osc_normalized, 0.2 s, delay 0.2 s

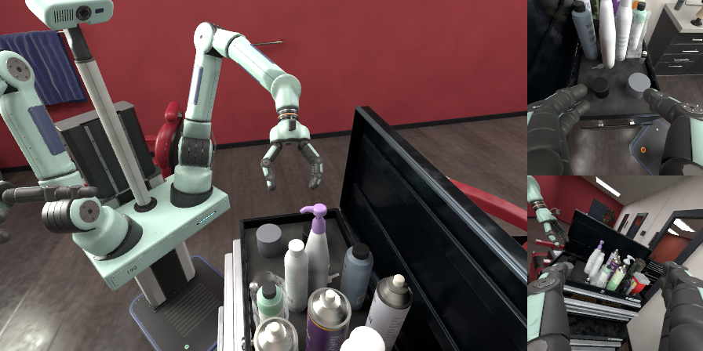R 395 -265 1387, 80 60 -7, 57 -71 41, 152, tips 0 -92 177, 15 90 178, -15 90 178. L 547 220 1214, 50 -53 -69, -67 -74 8, 93, tips 0 59 177, 15 -56 178, -15 -56 178. Camera 926 -263 1682, -58 57 -58, 73 68 -7

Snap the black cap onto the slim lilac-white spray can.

[0.000, 0.000, 0.000, 0.000, 0.000, 0.000, -1.00, 0.000, 0.000, 0.000, 0.000, 0.000, 0.000, 0.000, 0.000, 0.000, 0.132, -0.024, -0.138, 0.023, -0.044, -0.013, -0.23, 0.000, 0.000, 0.000, 0.000, 0.000, 0.000, 0.000, 0.000, 0.000]
